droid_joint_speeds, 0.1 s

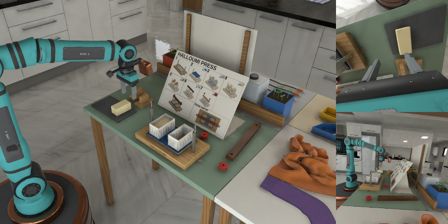R joints -7 -4 108 -1 76 -12, 602 68 126, 0 -1 -100, -34 94 -1, 67. Camera 242 -1135 913, 35 73 -59, 90 -43 0

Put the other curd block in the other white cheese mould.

[-0.10, -0.02, 0.15, -0.01, -0.15, 0.15, 0.39]
